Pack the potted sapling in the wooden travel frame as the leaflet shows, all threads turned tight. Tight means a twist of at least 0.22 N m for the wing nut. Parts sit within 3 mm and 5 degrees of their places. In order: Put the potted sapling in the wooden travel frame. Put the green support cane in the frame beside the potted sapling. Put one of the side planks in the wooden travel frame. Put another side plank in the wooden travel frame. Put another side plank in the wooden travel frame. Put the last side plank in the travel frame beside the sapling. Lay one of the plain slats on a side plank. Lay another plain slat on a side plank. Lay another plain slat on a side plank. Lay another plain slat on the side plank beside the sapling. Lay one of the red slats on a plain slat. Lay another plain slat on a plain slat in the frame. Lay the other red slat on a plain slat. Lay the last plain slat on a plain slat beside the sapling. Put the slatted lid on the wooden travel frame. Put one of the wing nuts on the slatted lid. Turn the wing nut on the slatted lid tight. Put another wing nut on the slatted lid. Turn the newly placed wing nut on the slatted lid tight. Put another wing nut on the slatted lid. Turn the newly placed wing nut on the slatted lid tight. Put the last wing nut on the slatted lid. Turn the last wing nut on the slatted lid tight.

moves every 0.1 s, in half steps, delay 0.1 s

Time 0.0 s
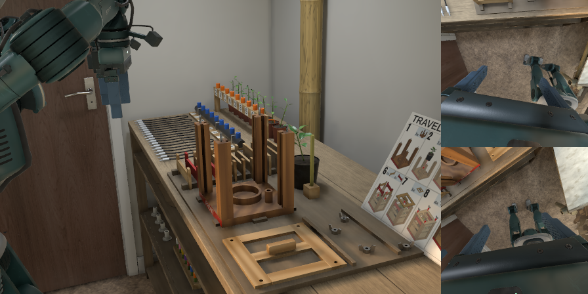C519 R447562495501600500504500400110e440519422 L420576580501600501504501400110e350532604

hold
B502502500
B506506499
B511512498
B516518497
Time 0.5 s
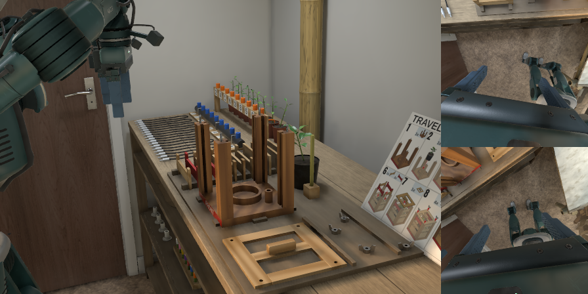C519 R449562497501600501504501400110e443519424 L423576582501600501504501400110e353532606

B521523496
B526527495
B529531494
B531533494
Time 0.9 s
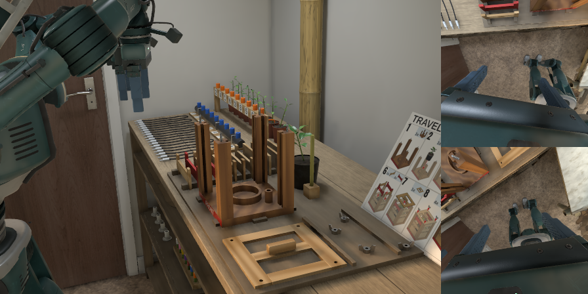C519 R459562508501600501503501400110e452519435 L434576594501600501502501400110e365532618

B533535494
B533535493
B533535493
B531533494
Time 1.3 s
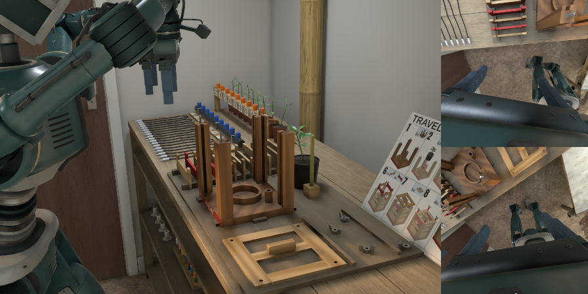C519 R474562522501600500501500400110e465519449 L451576608500600501500501400110e381532634

B528530495
B525527495
B521523496
B516517497
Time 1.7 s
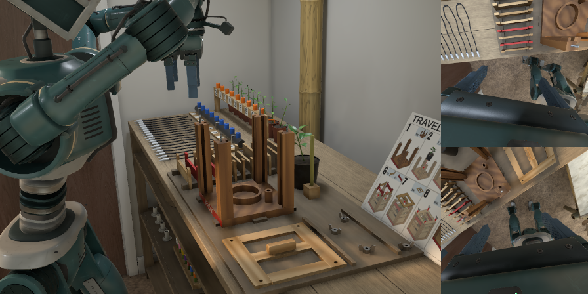C519 R485562533500600500499500400110e475519460 L463576619500600501499501400110e394532646

B511511498
B506506499
hold
hold
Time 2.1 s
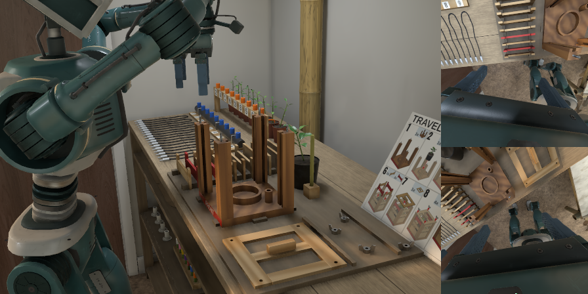C519 R489562536500600500499500400110e478519463 L467576622500600501499501400110e398532650

hold
hold
hold
R503500484 L513514499492490503500
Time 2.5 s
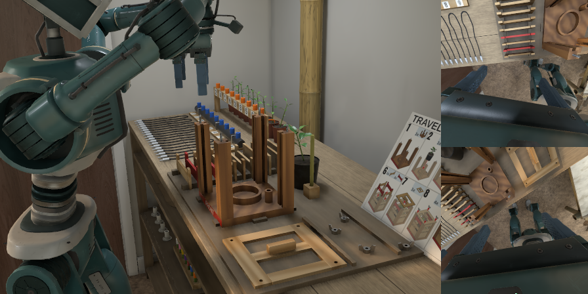C519 R488562536501600500499500400110e478519463 L467576622501600501499501400110e398532649

R508500462 L527530499484478506500
R515502437 L543542497475466506500
R519506414 L554548498471458507500
R522510398 L560552499468452508500
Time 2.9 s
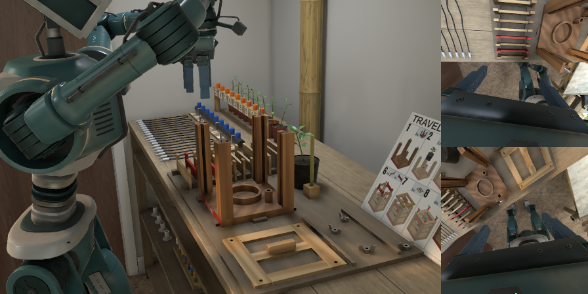C519 R491562523501600501499501400110e478522451 L475584622497599483522484404110e405537652

R523510390e483520402 L563552498467452505500
R524512388e476522403 L567550497467450505500
R524512388e469526407 L568548500469450506500
R524514388 L568548500470450504500
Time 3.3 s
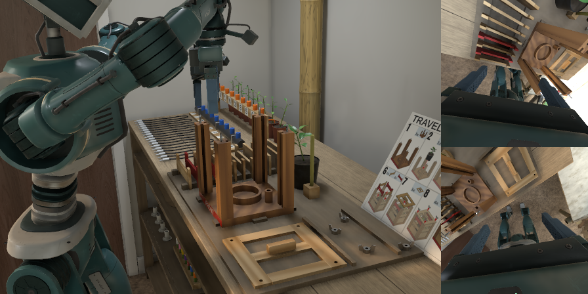C519 R496565499501600501499501400110e472527429 L490595621503591459556464425110e414548656

R524510388 L571544499470452504500
R524500388 L572542500471452507500
R524492388 L574542501472454509500
R524486388e450506447 L575542499472454509500
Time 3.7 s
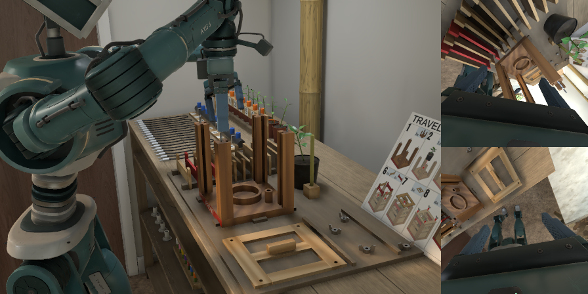C519 R500566474501600501499501400110e464534413 L505604621516580443580455460110e422567657

R525482391e448498455 L574538496471456511500
R522482398e454496466 L574536496470456513500
R519488410e461496474 L576536497471456515500
R514492434 L574536496469458519500
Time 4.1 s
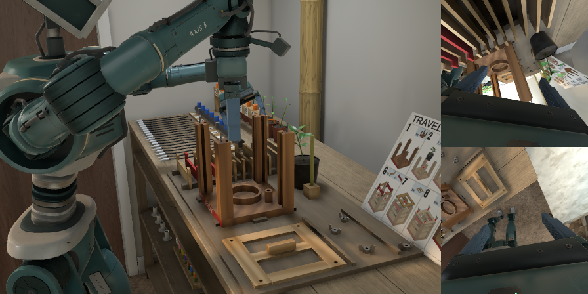C519 R505562452500600501499501400110e453534405 L522613621529568433592460499110e431583652

R511494457 L574534492468458518500
R505498478497500501500 L573534489465454519500
L571532484464452521500
L566532475464452521500
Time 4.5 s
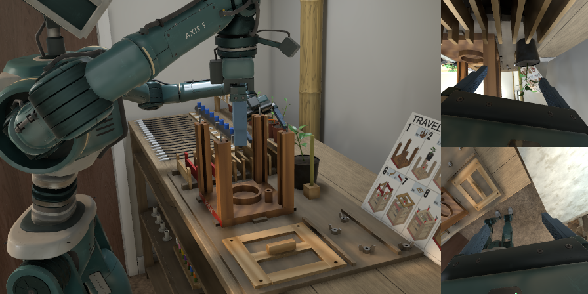C519 R506562446500600500499500400110e451535403 L537620618543556429590480538110e440593646

L558532469468454518500
L543528469476466513500
L528518473484482506500
L514510484492492503500
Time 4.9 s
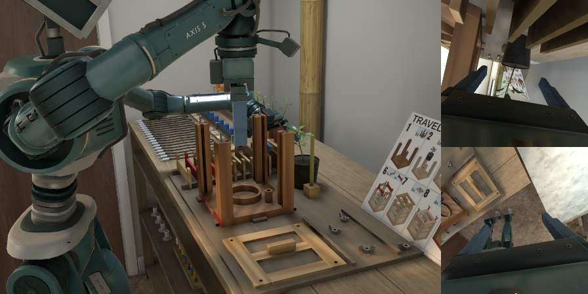C519 R506562446500600500499500400110e451535403 L547626611555547431579499561110e443599641

L504504495
hold
hold
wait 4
L512506488501500498497
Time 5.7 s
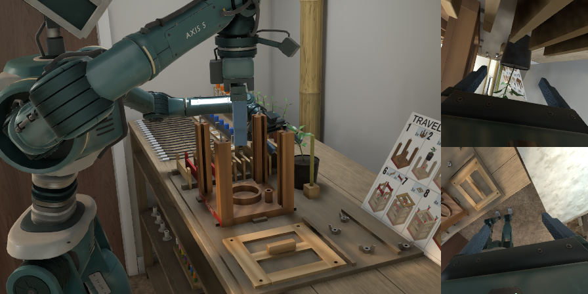C519 R506562446500600500499500400110e451535403 L548626611555547431578500562110e443600641

L525514474
L535522461499498497500
L539528456499498497497
L537528457
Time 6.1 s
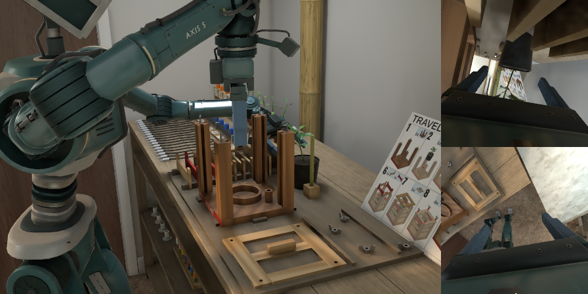C519 R506562446500600500499500400110e451535403 L553630604556546431578499563104e449603635

L530522463
L523518473
L516514479
L509508489
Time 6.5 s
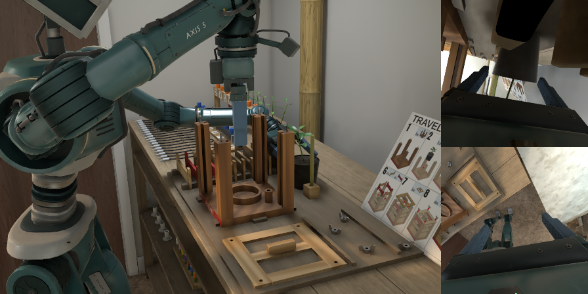C519 R506562446500600500499500400110e451535403 L560634597557546431578499563104e454605630

hold
hold
L500500500500500500497
hold
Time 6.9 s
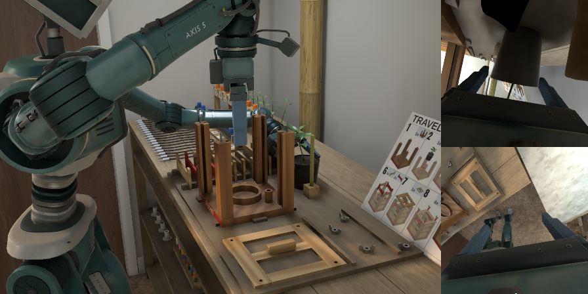C519 R506562446500600500499500400110e451535403 L560635596557546431578499563103e454606630

hold
L500500500500500500497
hold
L500500500500500500497
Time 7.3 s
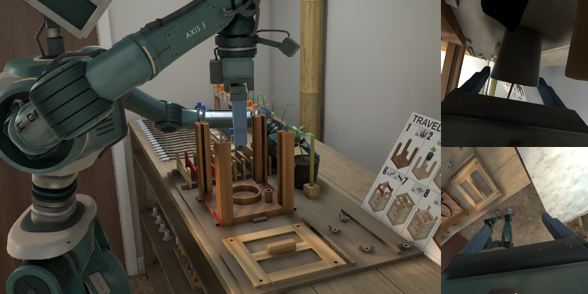C519 R506562446500600500499500400110e451535403 L560635596557546431578499563098e454606630

hold
L500500500500500500497
hold
L500500500500500500497
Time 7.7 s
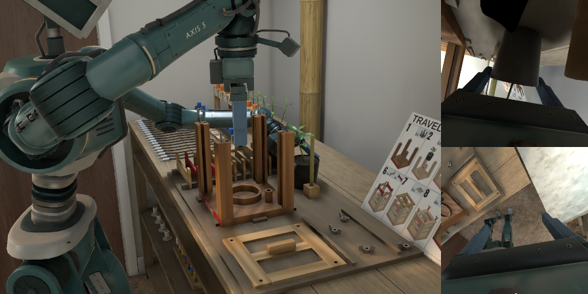C519 R506562446500600500499500400110e451535403 L560635596557546431578499563092e454606630

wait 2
L500498500
L500486500
L500470500
L498448505
L490434513e491472529
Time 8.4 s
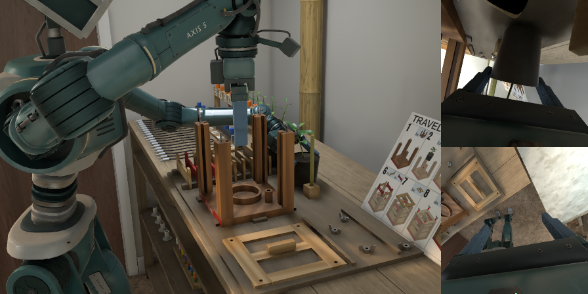C519 R506562446500600500499500400110e451535403 L560630597556546431578499563092e454604632

L481434527500502500500e485468533
L475440537500504500500e482472531
L464452545498506499500e475476531
L458456549498510499500
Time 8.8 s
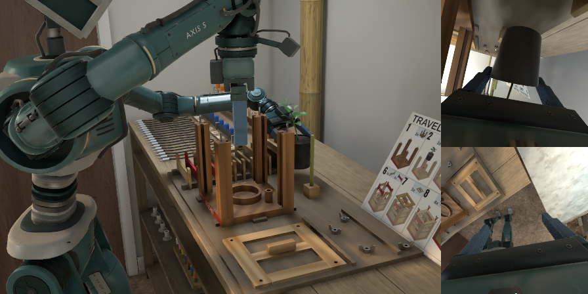C519 R506562446500600500499500400110e451535403 L554617604554546430579499561092e450597639

L450466552500512500500
L447470550501512498500
L442476546498514499500
L436478539498514499500
